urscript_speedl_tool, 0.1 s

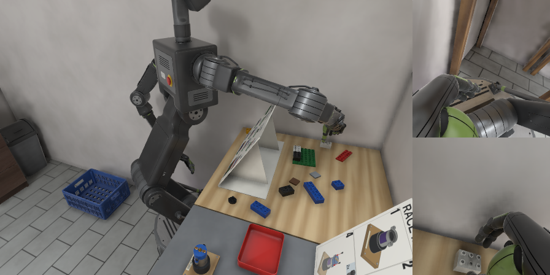R 537 620 975, 4 97 23, 66 -20 73, 44, tips 15 18 124, 24 76 125, 7 76 125, -10 40 66, -22 39 59. L -176 908 1104, 2 63 -78, -96 -21 -19, 96, tips 15 12 123, 21 -106 124, 4 -106 125, -12 -107 122, -28 -104 102. Base. Camera 1464, -2 53 85, 100 4 0

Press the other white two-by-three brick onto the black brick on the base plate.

speedl(in_tool([-0.022, 0.026, 0.040, 0.22, -0.11, -0.43]), a=5) # right
rq_move(139) # right
set_thumb([0.000, 0.000, 0.000]) # right
set_index([0.000, 0.000, 0.000]) # right
set_middle([0.000, 0.000, 0.000]) # right
set_ring([0.000, 0.000, 0.000]) # right
set_little([0.000, 0.000, 0.000]) # right
speedl(in_tool([0.000, 0.000, 0.000, 0.00, 0.00, 0.00]), a=5) # left
rq_move(0) # left
set_thumb([0.000, 0.000, 0.000]) # left
set_index([0.000, 0.000, 0.000]) # left
set_middle([0.000, 0.000, 0.000]) # left
set_ring([0.000, 0.000, 0.000]) # left
set_little([0.000, 0.000, 0.000]) # left
set_base([0.000, 0.000, 0.00])
